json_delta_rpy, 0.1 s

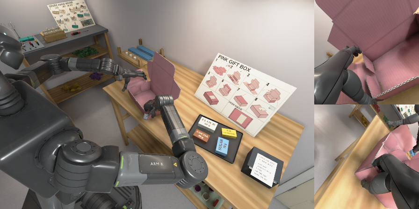R 459 -110 844, 14 -3 -99, 19 98 0, 5, tips 15 41 124, 20 63 125, 4 59 125, -13 57 121, -27 59 109. L 555 92 911, 15 -6 -99, -92 37 -16, 96, tips 15 34 109, 21 -127 109, 4 -127 111, -13 -128 107, -29 -122 88. Base. Camera 12 -473 1530, 56 41 -72, 58 -81 0

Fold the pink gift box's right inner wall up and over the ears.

{"right": {"position": {"x": 0.7, "y": 0.5, "z": 1.0}, "rotation": {"roll": 0.0, "pitch": 0.0, "yaw": -1.5}, "grip": 0.07, "index": {"index_x": 0.4, "index_y": 1.3, "index_z": 0.0}, "middle": {"middle_x": 0.3, "middle_y": 1.2, "middle_z": 0.0}, "ring": {"ring_x": 0.0, "ring_y": 1.1, "ring_z": -0.2}, "little": {"little_x": 0.1, "little_y": 1.6, "little_z": 0.0}}, "left": {"position": {"x": 2.7, "y": -1.1, "z": -5.7}, "rotation": {"roll": 0.3, "pitch": 0.2, "yaw": 0.0}, "index": {"index_x": 0.4, "index_y": 2.0, "index_z": 1.5}, "middle": {"middle_x": 0.0, "middle_y": 1.5, "middle_z": 1.5}, "ring": {"ring_x": 0.0, "ring_y": 0.8, "ring_z": 0.9}}}
